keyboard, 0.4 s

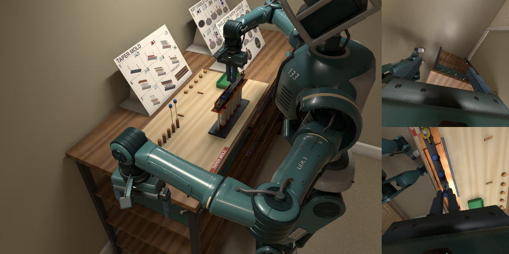R 130 669 1089, -1 100 0, -83 0 55, 12. L -148 634 451, 0 100 0, -95 0 31, 110. Base. Camera 1742, -4 65 76, 100 5 0

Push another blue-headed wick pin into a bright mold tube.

R> f23 e10 x12
